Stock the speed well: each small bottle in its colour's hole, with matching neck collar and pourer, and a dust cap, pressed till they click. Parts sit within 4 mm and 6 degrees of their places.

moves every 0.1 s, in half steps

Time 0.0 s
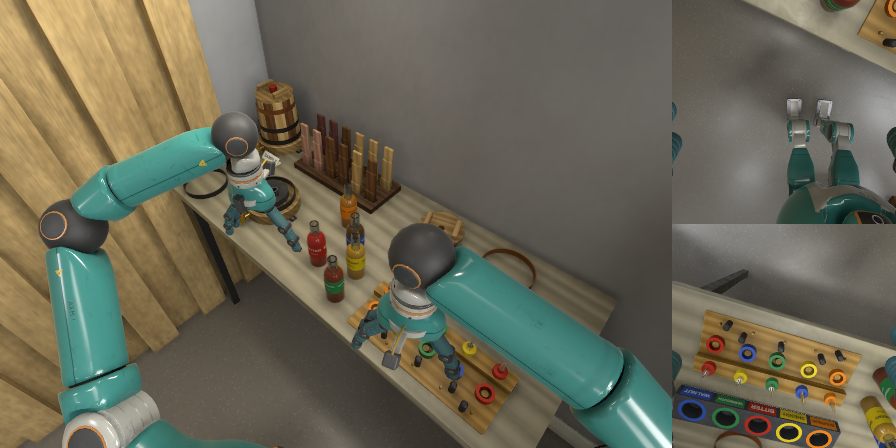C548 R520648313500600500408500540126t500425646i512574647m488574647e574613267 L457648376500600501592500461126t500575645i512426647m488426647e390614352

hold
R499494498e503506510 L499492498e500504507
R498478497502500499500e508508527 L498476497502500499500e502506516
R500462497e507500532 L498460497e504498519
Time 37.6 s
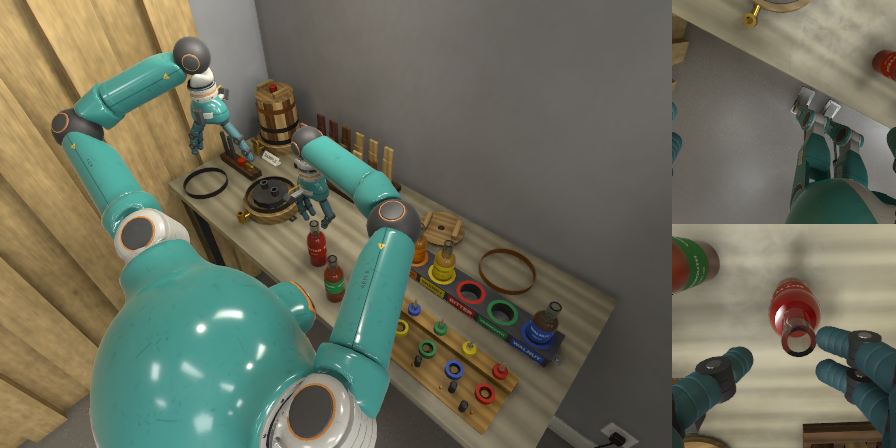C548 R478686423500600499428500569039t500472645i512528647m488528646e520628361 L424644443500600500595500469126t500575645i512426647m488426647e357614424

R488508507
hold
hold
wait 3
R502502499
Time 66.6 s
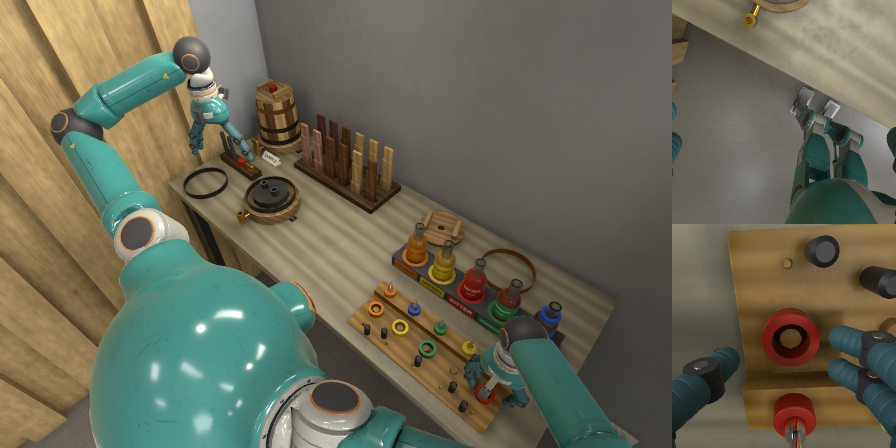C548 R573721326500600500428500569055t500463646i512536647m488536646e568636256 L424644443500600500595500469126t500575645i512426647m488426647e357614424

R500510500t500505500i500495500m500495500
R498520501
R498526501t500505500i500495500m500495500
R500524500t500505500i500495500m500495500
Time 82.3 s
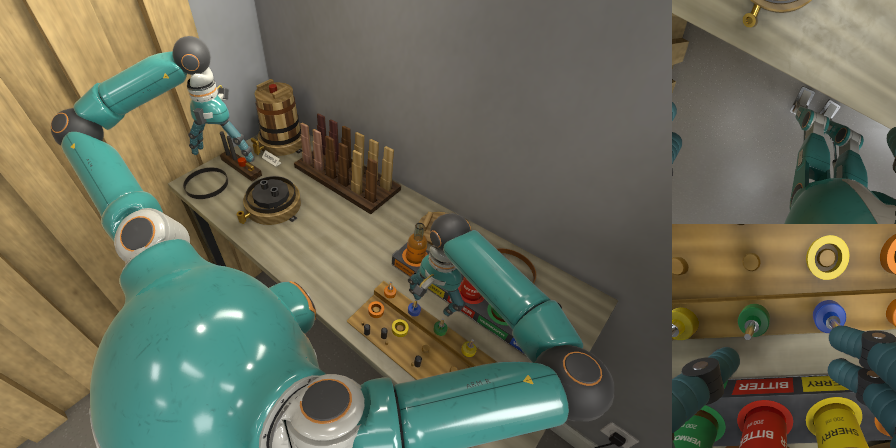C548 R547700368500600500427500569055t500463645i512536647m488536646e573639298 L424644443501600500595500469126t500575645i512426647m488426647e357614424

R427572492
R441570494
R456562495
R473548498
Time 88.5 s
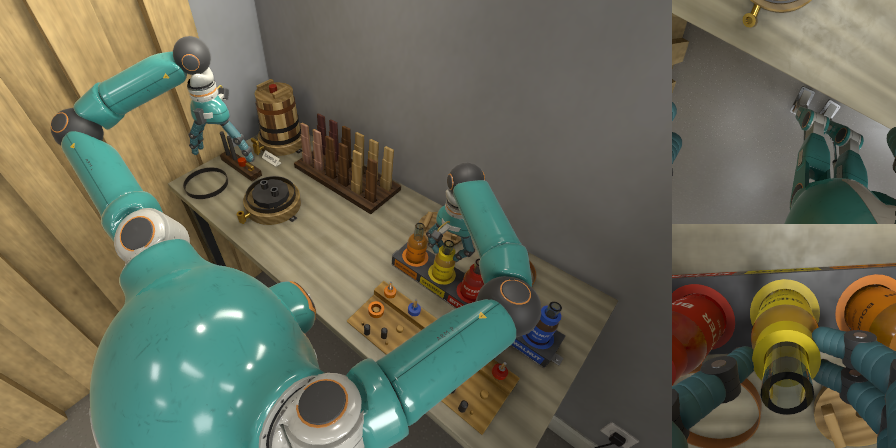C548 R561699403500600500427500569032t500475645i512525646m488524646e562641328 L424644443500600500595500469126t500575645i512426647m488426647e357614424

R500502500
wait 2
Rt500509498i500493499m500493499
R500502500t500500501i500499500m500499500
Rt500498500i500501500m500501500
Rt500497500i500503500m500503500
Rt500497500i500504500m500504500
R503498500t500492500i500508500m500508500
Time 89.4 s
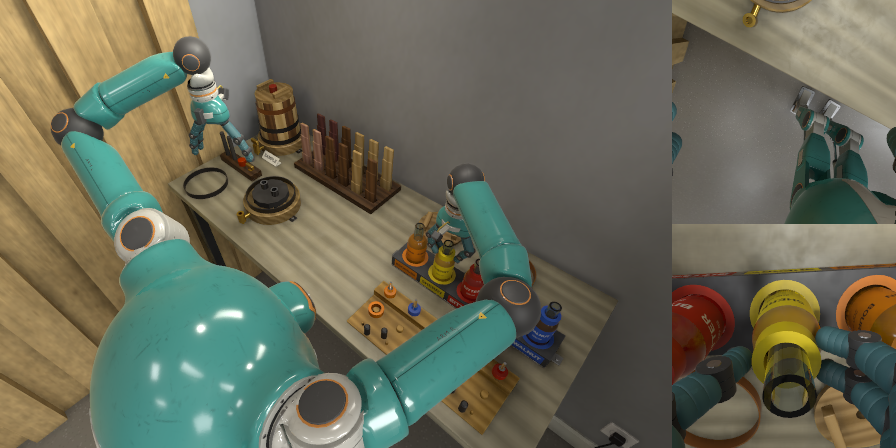C548 R561699403500600500427500569040t500471646i512528647m488528647e562641328 L424644443500600500595500469126t500575645i512426647m488426647e357614424

R500480500t500492500i500508500m500508500
R498456501t500493500m500507500
R496428498e498458501
R488416494i500502500e499450496
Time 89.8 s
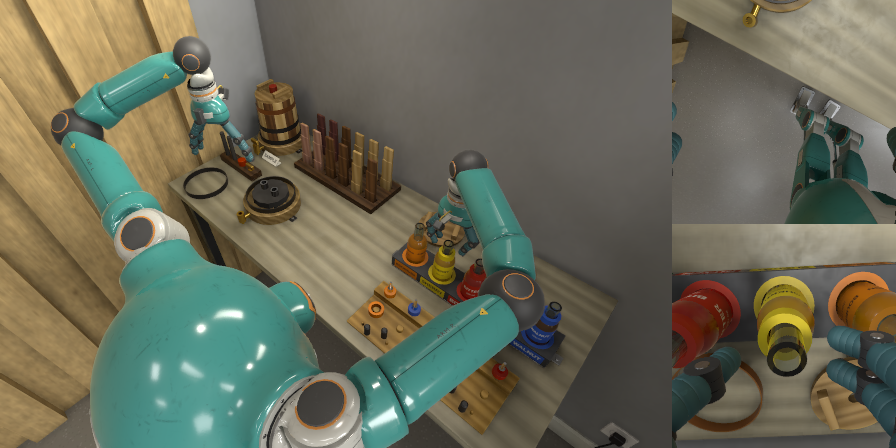C548 R561688403500600500427500569054t500464646i512535647m488535647e561636328 L424644443500600500595500469126t500575645i512426647m488426647e357614424

R459436478
R430472463
R418510457
R415538456
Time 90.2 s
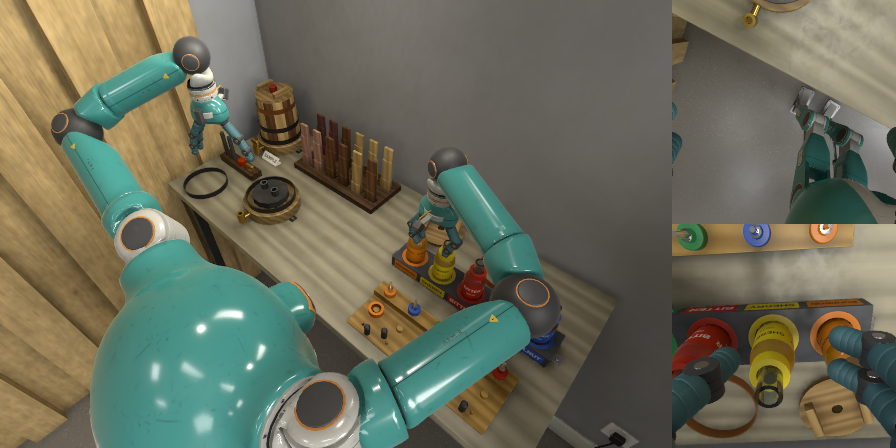C548 R546684395501600501427500569055t500463646i512536647m488536647e564632323 L424644443501600500595500469126t500575645i512426647m488426647e357614424

R417558460
R424564462e506526491
R428570464498500501500e504528495
R431572464
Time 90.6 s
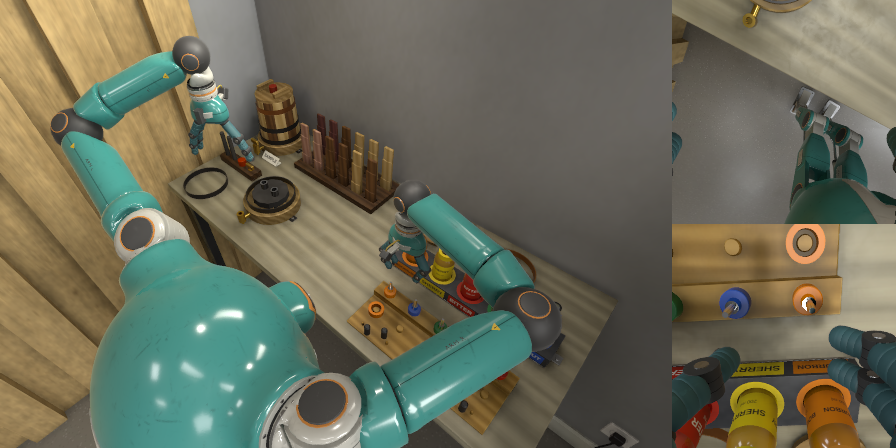C548 R530698387501600500427500569055t500463646i512536647m488536647e565638321 L424644443501600500595500469126t500575645i512426647m488426647e357614424

R434580465
R440580470
R452576476
R465568484
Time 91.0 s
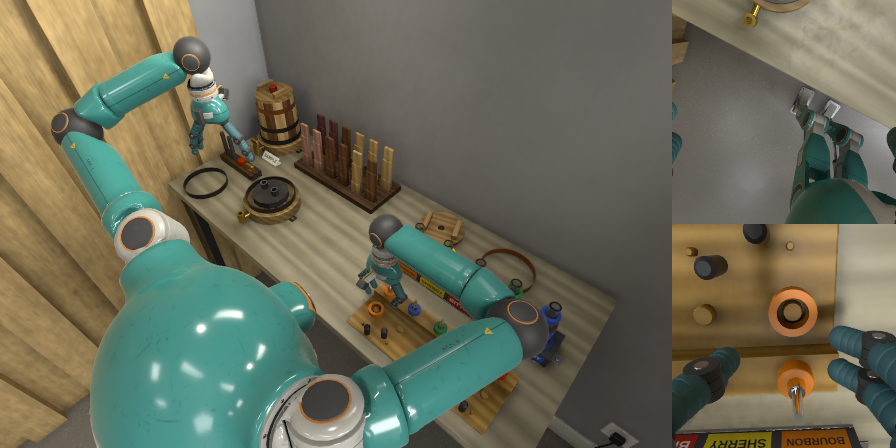C548 R519713381500600500427500569055t500463646i512536647m488536647e565648322 L424644443500600500595500469126t500575645i512426647m488426647e357614424

R480550490
R491534494
R497516500
hold
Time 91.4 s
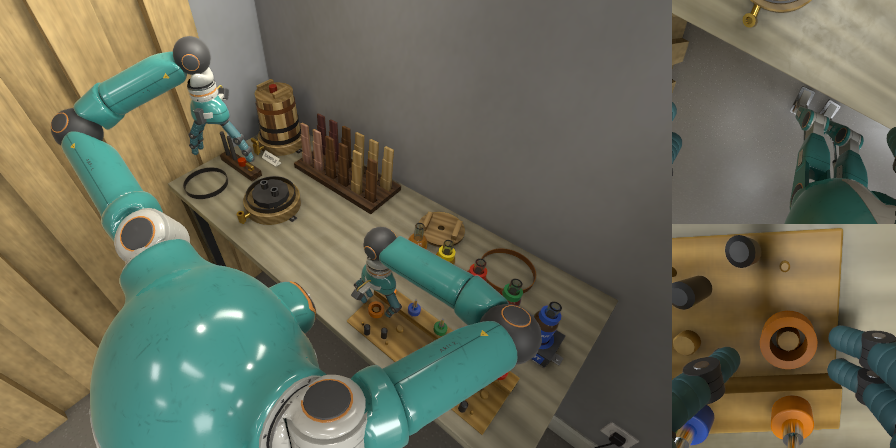C548 R516721379500600500427500569055t500463646i512536647m488536647e564653323 L424644443501600500595500469126t500575645i512426647m488426647e357614424

R500500500
hold
R502502499t500504500i500496500m500496500
R503508500t500505500i500495500m500495500
R503518500t500505500
R500524500t500505500i500495500m500495500
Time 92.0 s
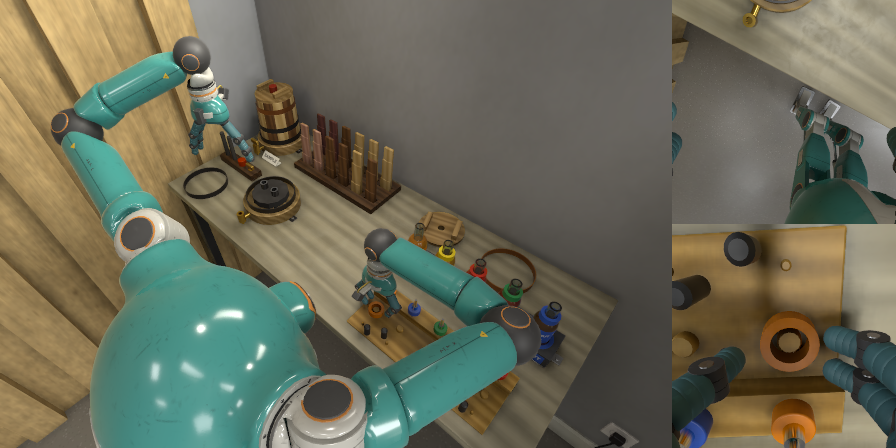C548 R516723379500600500427500569047t500467646i512532647m488532647e564654322 L424644443501600500595500469126t500575645i512426647m488426647e357614424

R500524500t500505500i500495500m500495500
R500518500t500505500i500495500m500495500
R501512502t500506500i500495500m500495500
Rt500506500i500495500m500495500
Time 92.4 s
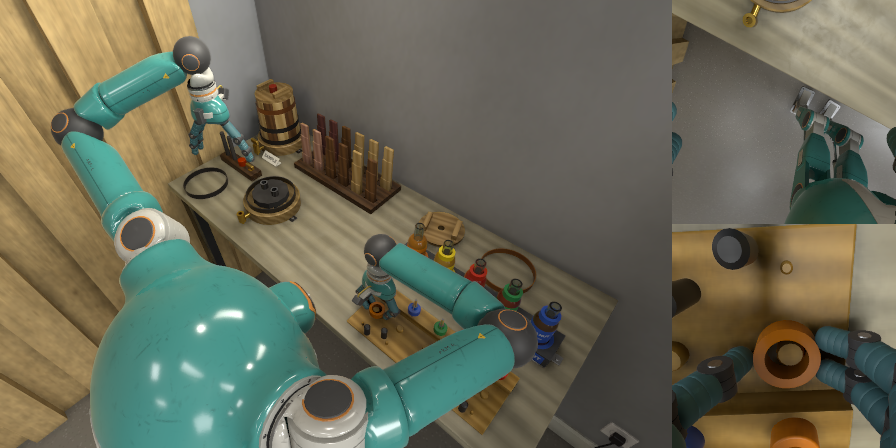C548 R516727379500600500427500569037t500473646i512527647m488527647e563656322 L424644443500600500595500469126t500575645i512426647m488426647e357614424

R500502500t500501500i500495500m500495500
Rt500504498i500497499m500497499
Rt500511496i500493498m500493498
Rt500518493i500488496m500489496
Rt500518494i500487496m500488496
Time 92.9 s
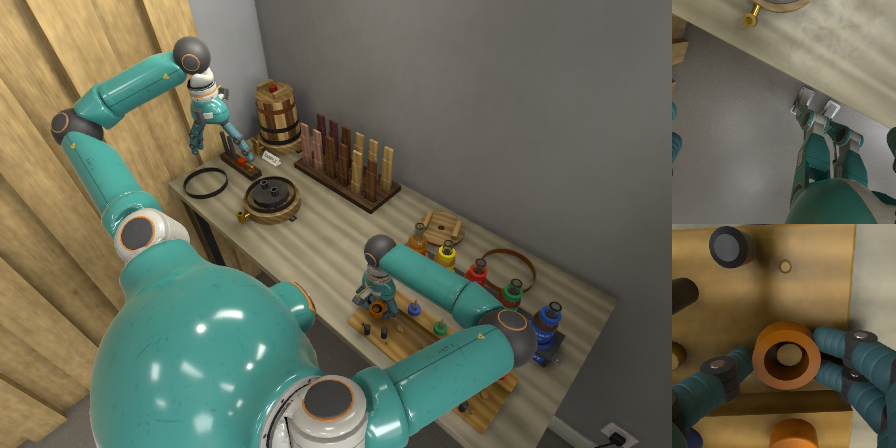C548 R516727380500600500427500569033t500475645i512525646m488525646e563656322 L424644443500600500595500469126t500575645i512426647m488426647e357614424

Rm500487496
hold
R500498500
R500480500
R500458500e504468502
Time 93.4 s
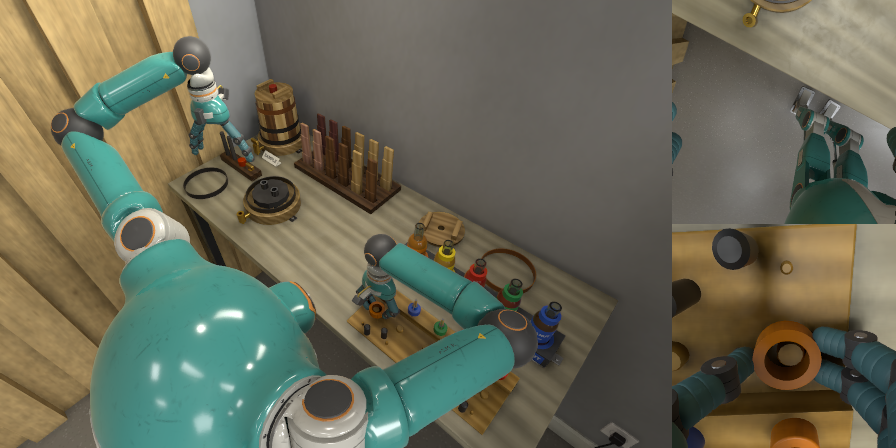C548 R516725379500600500427500569032t500475645i512525646m488525646e563656322 L424644443500600500595500469126t500575645i512426647m488426647e357614424

R504432505
R507412510
R516400521
R526398535
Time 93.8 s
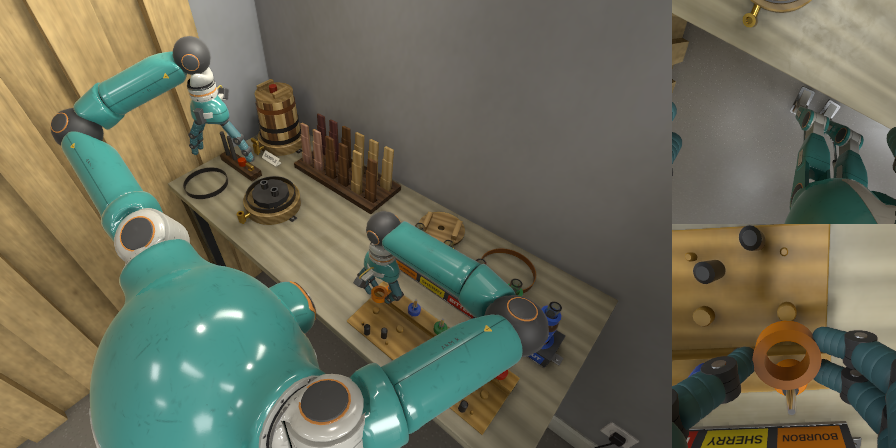C548 R517711381500600500427500569032t500475645i512525646m488525646e564645323 L424644443501600500595500469126t500575645i512426647m488426647e357614424

R537406550
R544416559
R553428568
R561438574501500502500
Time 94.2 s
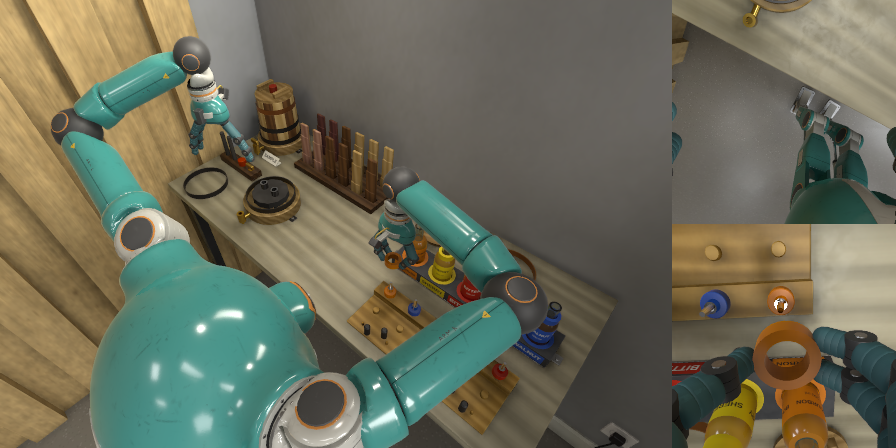C548 R528690394500600500427500569032t500475645i512525646m488525646e562636328 L424644443500600500595500469126t500575645i512426647m488426647e357614424

R564452582
R565464584e461476552
R562482579
R553498568
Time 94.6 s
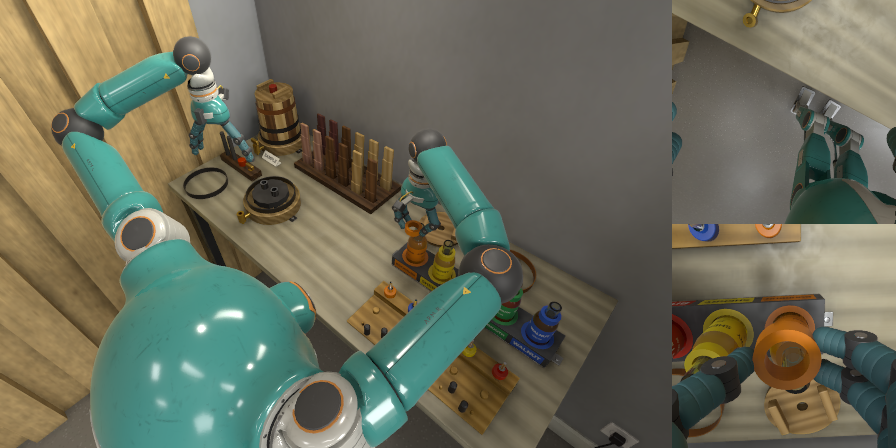C548 R541682411499600500427499569032t500475645i512525646m488525646e554631338 L424644443500600500595500469126t500575645i512426647m488426647e357615424

R535512544
R518520521
R510516507
hold
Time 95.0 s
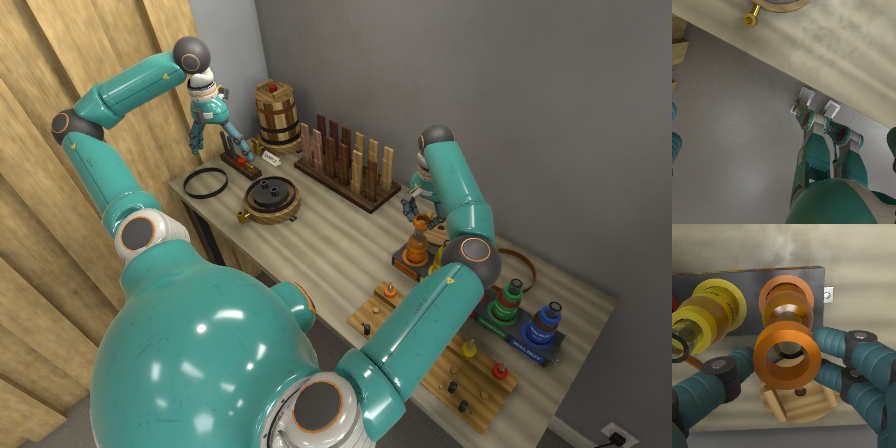C548 R546684418499600500427499569032t500475645i512525646m488525646e549633343 L424644443500600500595500469126t500575645i512426647m488426647e357615424

hold
hold
R498504501
R498508504501500502500
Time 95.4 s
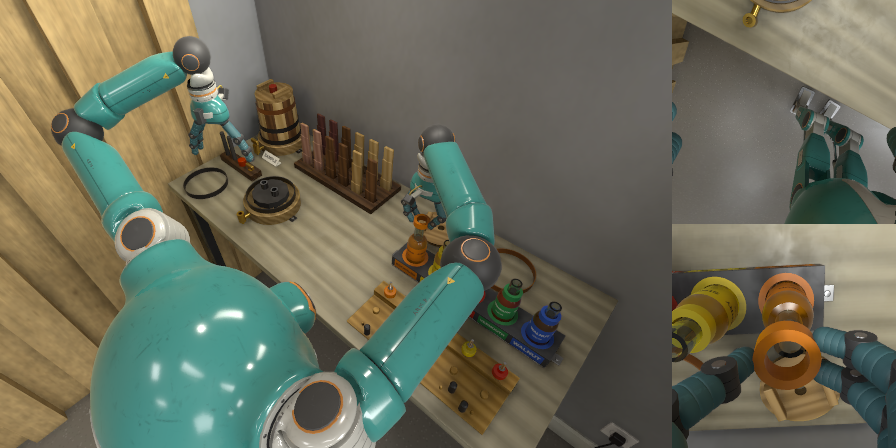C548 R546685418499600500427499569032t500475645i512525646m488525646e549633343 L424644443501600500595500469126t500575645i512426647m488426647e357615424

R498508504
R497506502
R498508501
R500510500
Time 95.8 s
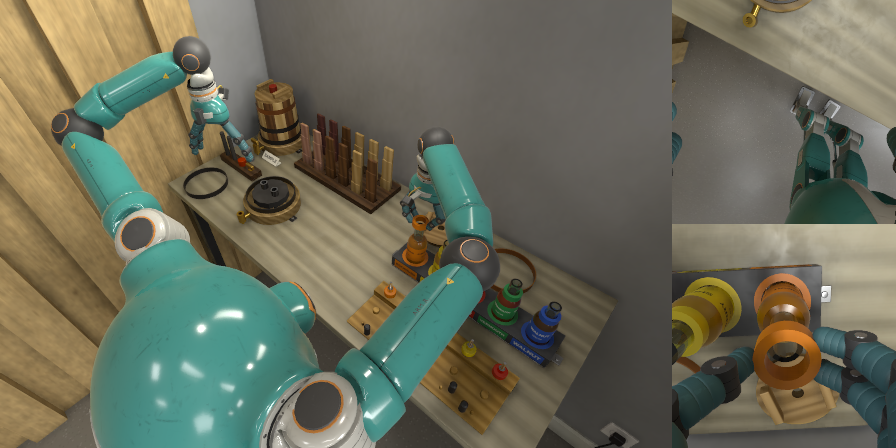C548 R546687418499600501427498569032t500475645i512525646m488525646e549634343 L424644443501600500595500469126t500575645i512426647m488426647e357615424

R500512500
R500516500
R500524500
R500532500
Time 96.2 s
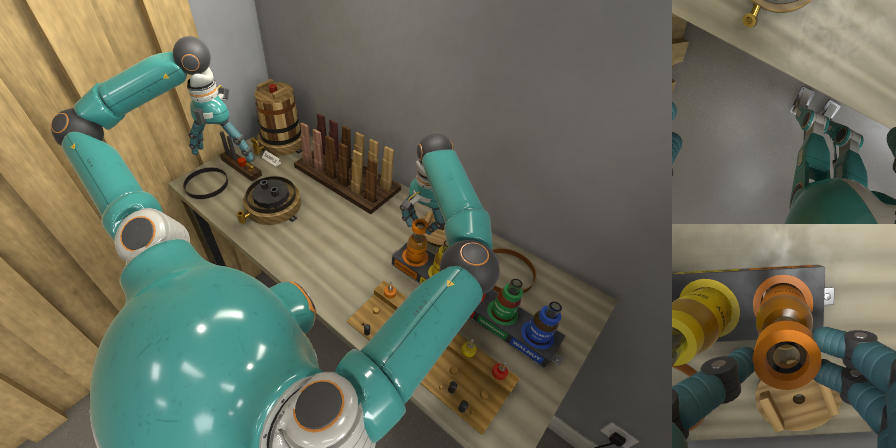C548 R546691418499600501427498569032t500475645i512525646m488525646e549636343 L424644443500600500595500469126t500575645i512426647m488426647e357615424

R500538500
R500540500
R500532500
R500520500
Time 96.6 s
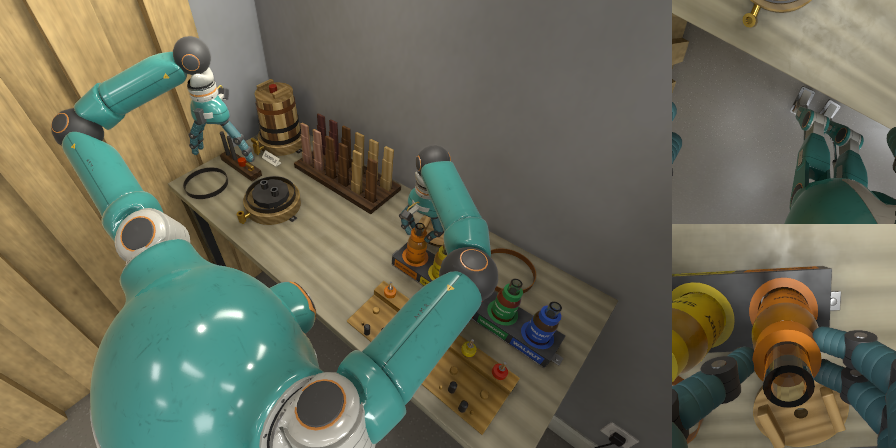C548 R546698418499600501427498569032t500475645i512525646m488525646e550641343 L424644443500600500595500469126t500575645i512426647m488426647e357615424

R500510500
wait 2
R500502500t500508498i500493498m500494498
Rt500499500i500499500m500499500
Rt500498500i500502500m500501500
Rt500497500i500503500m500503500
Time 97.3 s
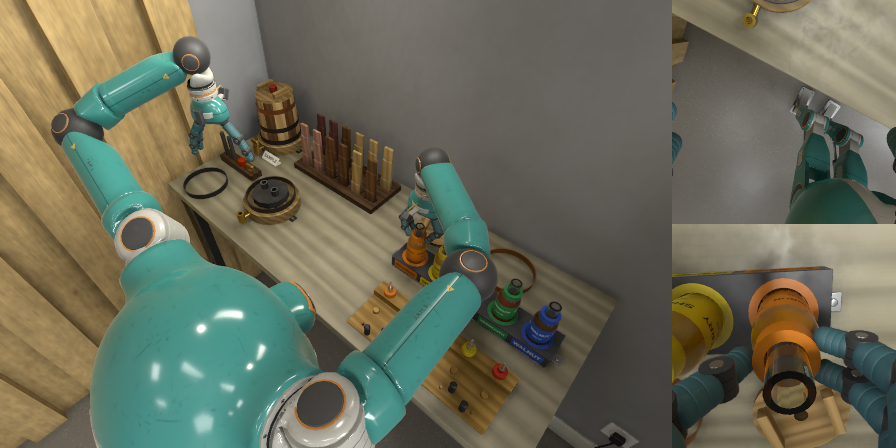C548 R546699418499600501427498569035t500473645i512526646m488526646e550641343 L424644443501600500595500469126t500575645i512426647m488426647e357615424

Rt500497500i500504500m500504500
R500498500t500497500i500504500m500504500
R500478500t500497500m500503500
R499456498t500497500m500502500e500470497
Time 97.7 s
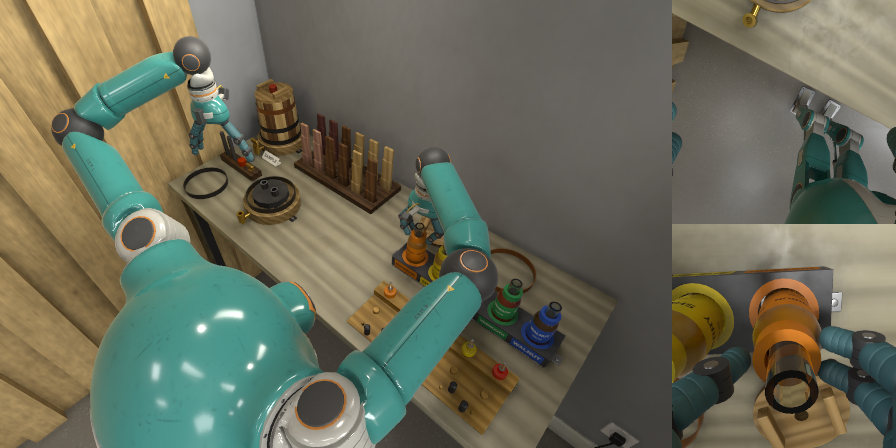C548 R546698418499600501427498569043t500470645i512530646m488530646e550641343 L424644443500600500595500469126t500575645i512426647m488426647e357615424

R493432490i500501500m500502500
R484428479
R468468454
R453520430
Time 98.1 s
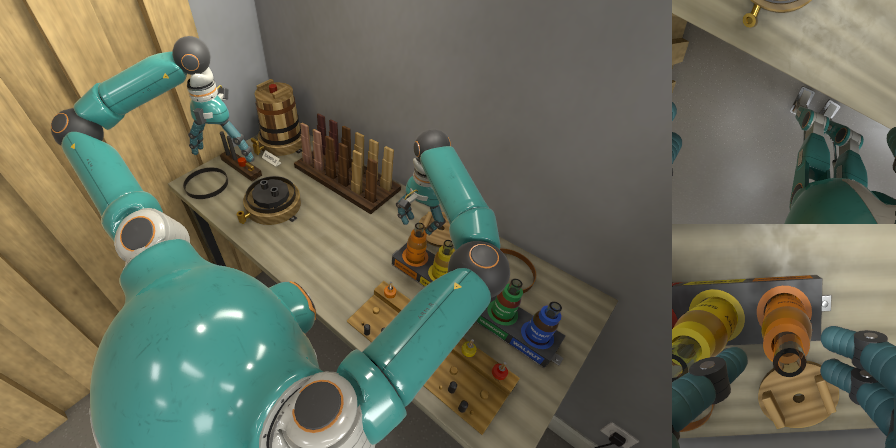C548 R542686413499600501427498569046t500468645i512531646m488531646e553634339 L424644443501600500595499469126t500575645i512426647m488426647e357614424

R450556423499500498500e545524446
R450566427
R451572432497500500500
R455576436
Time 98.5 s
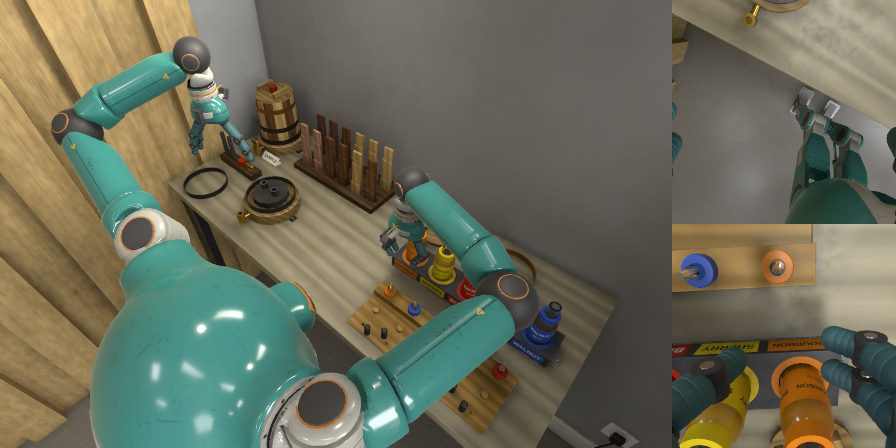C548 R531699397500600501427500569046t500468645i512531646m488531646e561640328 L424644443501600500595500469126t500575645i512426647m488426647e357614424

R467574452
R479568466
R490552483
R496536495
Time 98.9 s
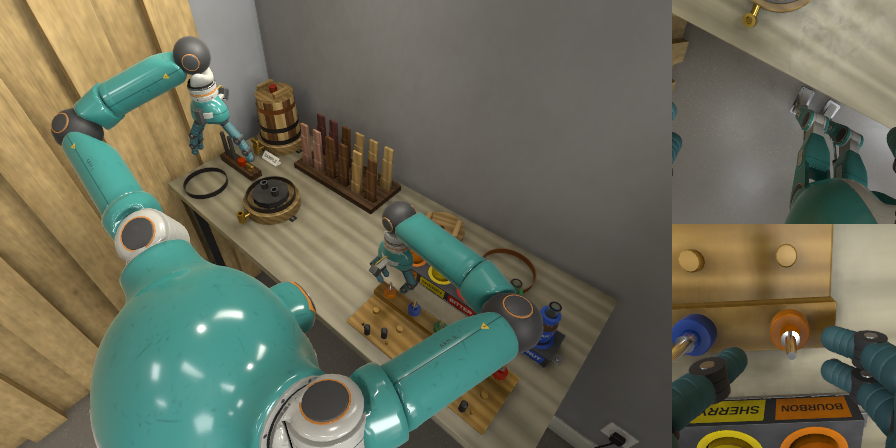C548 R526713389500600500427500569046t500468645i512531646m488531646e563648325 L424644443501600500595500469126t500575645i512426647m488426647e357614424

R498518501
hold
hold
hold
R500510500t500504500i500495500m500496500
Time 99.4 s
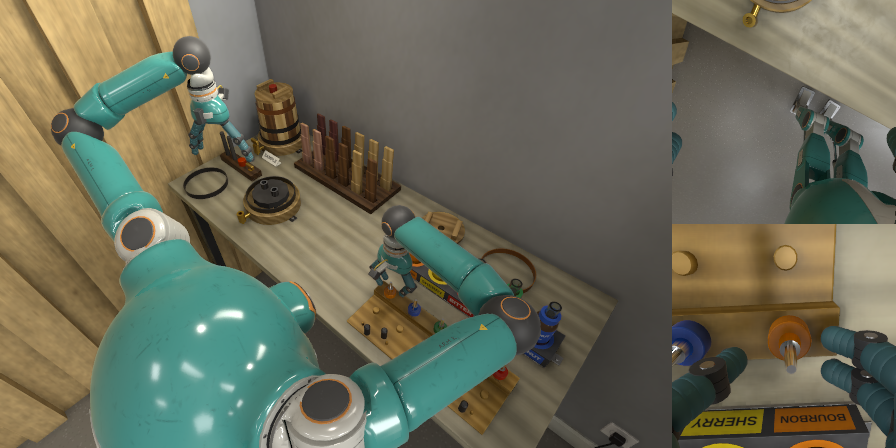C548 R526715390500600500427500569046t500468645i512531646m488531646e563649325 L424644443501600500595500469126t500575645i512426647m488426647e357614424

R500520500
R500526500m500496500
R501524502t500504500i500495500m500496500
R503518500t500504500i500496500m500496500e498502504
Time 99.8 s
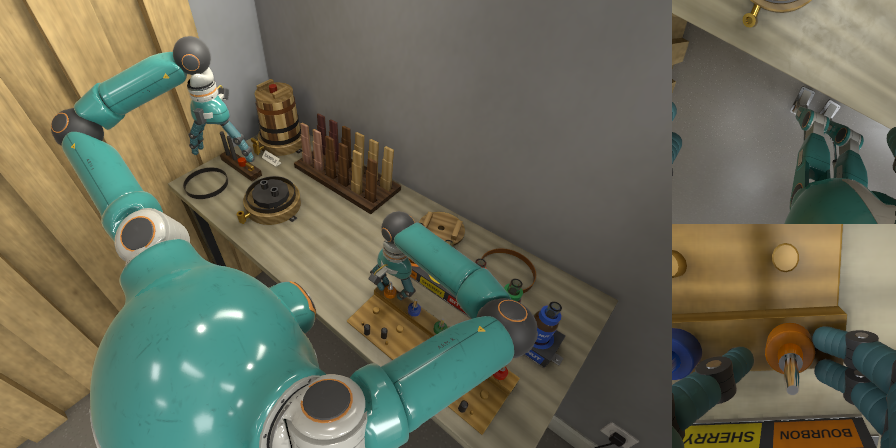C548 R526720390500600500427500569036t500473645i512525646m488526646e563652325 L424644443500600500595500469126t500575645i512426647m488426647e357614424

R500512500i500496500m500496500
Rt500504500i500496500m500496500
R500502500t500504500i500501500m500496500
Rm500496500
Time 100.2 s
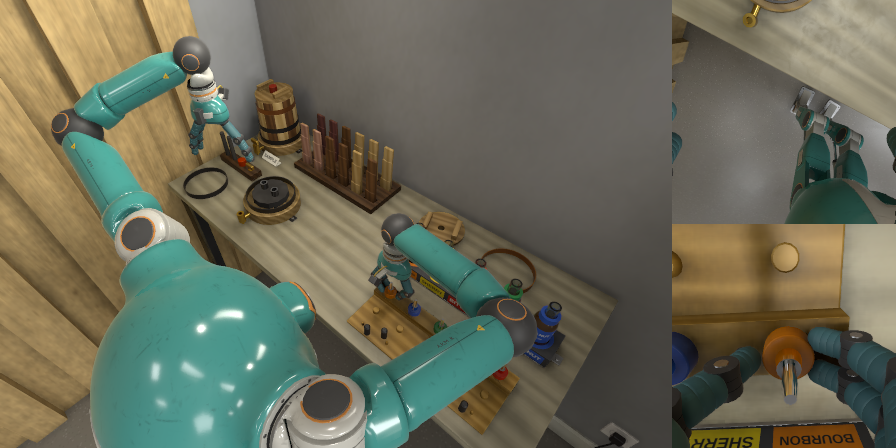C548 R526721390500600500427500569028t500477645i512523646m488522646e563652325 L424644443500600500595500469126t500575645i512426647m488426647e357615424

R502500499499502498500t500504500m500496500
Rm500501500
R500500500500500500500t500504500m500501500
hold
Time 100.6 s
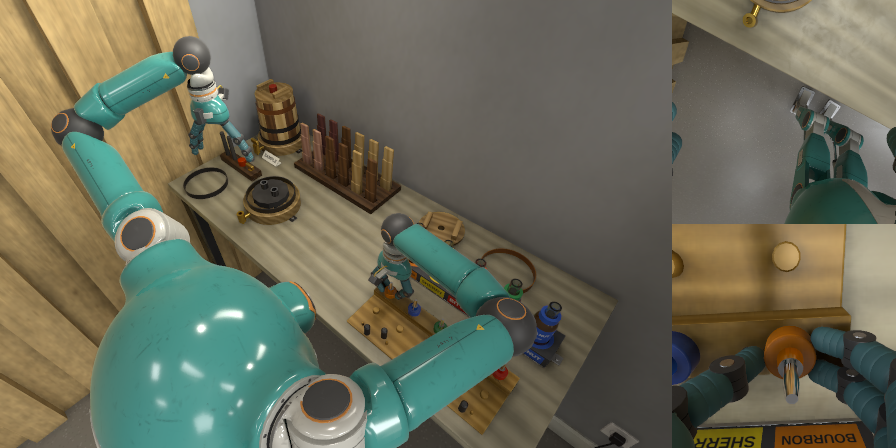C548 R526721390500600500428500569026t500481645i512525646m488523647e563652325 L424644443501600500595500469126t500575645i512426647m488426647e357615424

Rt500505499i500495499m500494499
Rt500514494i500487496m500485495
Rt500522489i500479493m500478492
R500498500t500525487i500479492m500478491
R500484500t500526487i500479493m500478492
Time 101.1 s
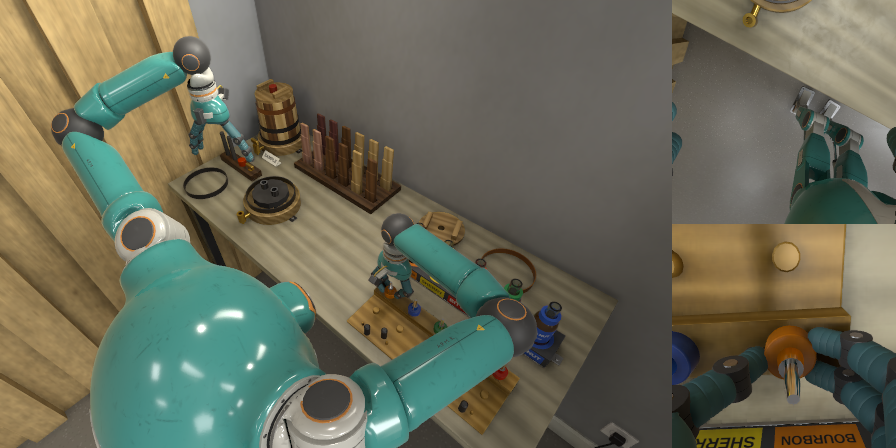C548 R526721390500600500428500569021t500483644i512522646m488520646e563652325 L424644443500600500595500469126t500575645i512426647m488426647e357615424

R500466500t500526487i500478492m500478491
R504450505t500526486m500477491
R510438513t500527486i500477492
R518426524t500527485i500477491m500476490
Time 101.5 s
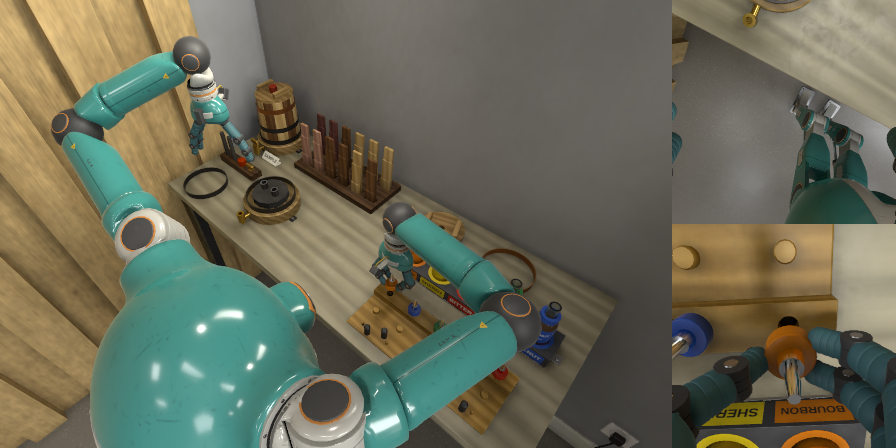C548 R527711391500600500428500569021t500483644i512522646m488520646e563647326 L424644443501600500595500469126t500575645i512426647m488426647e357615424

R524416535501500502500t500528485i500476491
R528412541m500475490
R531414544501500502500t500529484i500475490
R533416548502500503500t500530483i500474490m500474489
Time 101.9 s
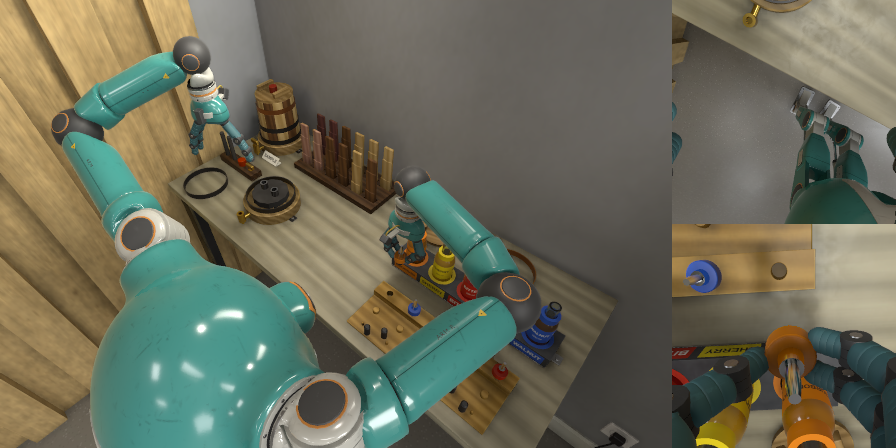C548 R533693399499600501428499569020t500483644i512522646m488519646e561638329 L424644443500600500595500469126t500575645i512426647m488426647e357615424

R536420551e478456527
R540426553503500500500t500531482i500473489m500473488e470456533
R542438556503500500500e464466539
R539464556t500532481i500472488m500472487e461482542
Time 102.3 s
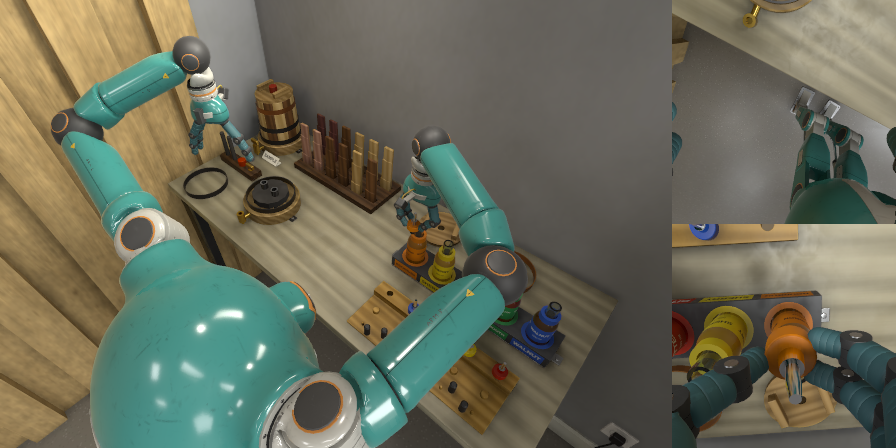C548 R541677411497600503428496569020t500483644i512522646m488519646e555629336 L424644443501600500595500469126t500575645i512426647m488426647e357614424

R533498548e466498541
R524512532
R514520515
hold
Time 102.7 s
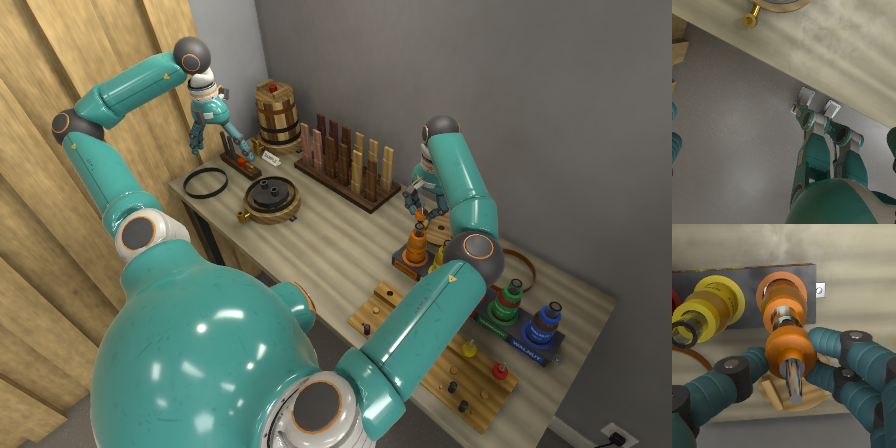C548 R546679418497600502428496569020t500483644i512522646m488519646e549630342 L424644443500600500595500469126t500575645i512426647m488426647e357615424

R500504500
hold
hold
R500508500
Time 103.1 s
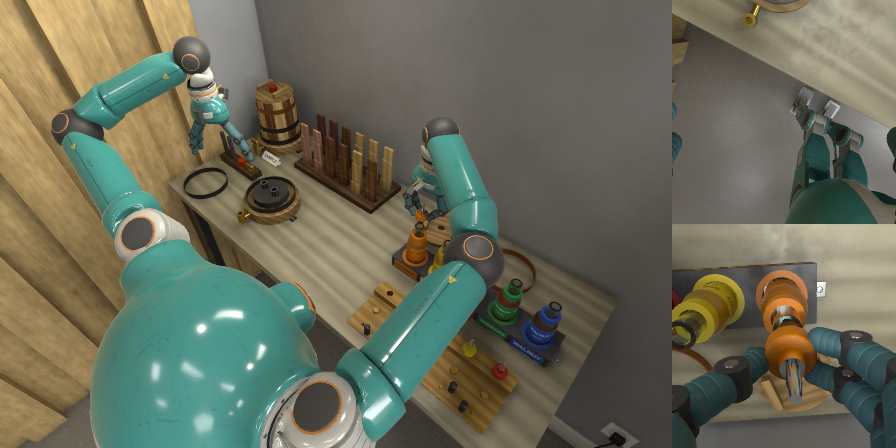C548 R546679418498600503428496569020t500483644i512522646m488519646e549630342 L424644443501600500595500469126t500575645i512426647m488426647e357615424

R500514500
R501516502499500498500
R500514503
R498514501
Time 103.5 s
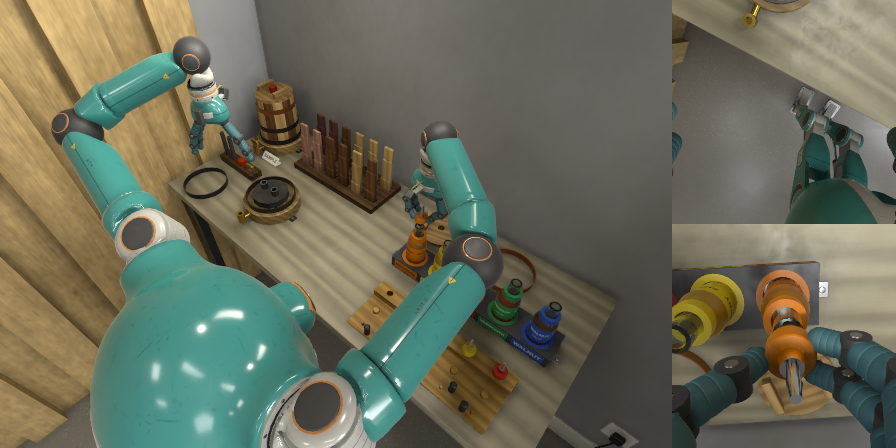C548 R546682418498600502428497569020t500483644i512522646m488519646e549632343 L424644443500600500595500469126t500575645i512426647m488426647e357615424

R499514498
R502516499
R500520500
R498522501
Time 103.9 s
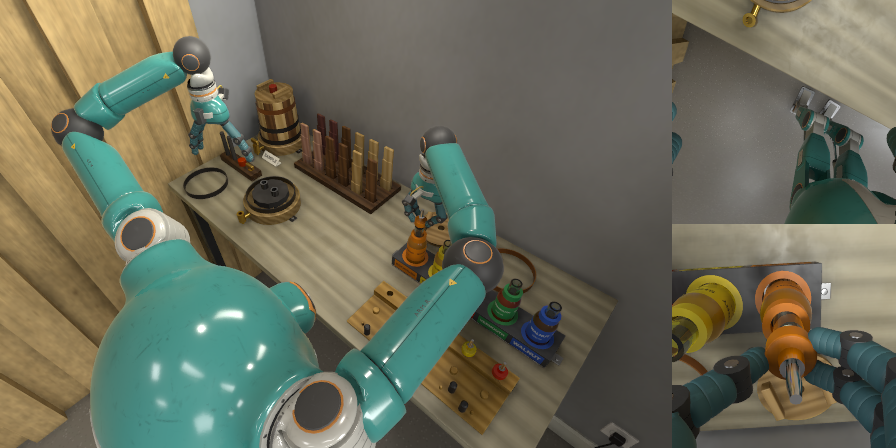C548 R546686418498600502428497569020t500483644i512522646m488519646e550634343 L424644443500600500595500469126t500575645i512426647m488426647e357615424

R500522500
R500520500
R500524500
R500528500
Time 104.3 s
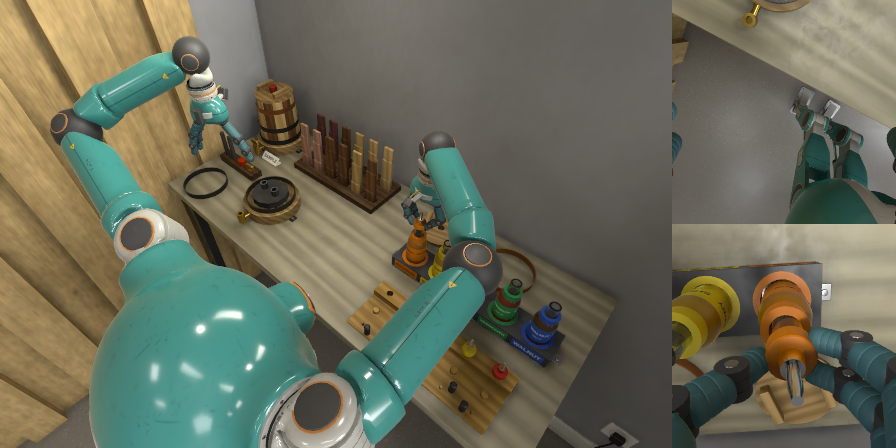C548 R546688418498600503428497569020t500484643i512522646m488519646e550635342 L423644443501600500595500469126t500575645i512426647m488426647e357614424

R502532499
R502532499
hold
R500522500
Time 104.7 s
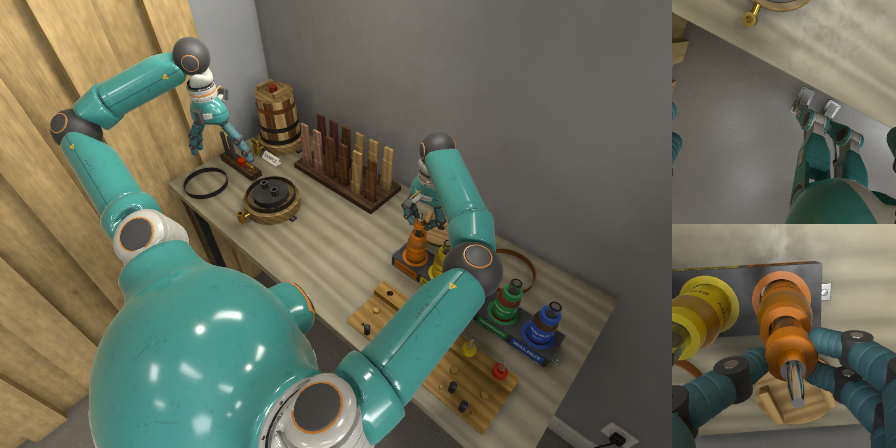C548 R546688418498600504428496569020t500484643i512522645m488519646e550636342 L423644443500600500595500469126t500575645i512426647m488426647e357614424

R500510500
R500500500
R500494500
R500492500
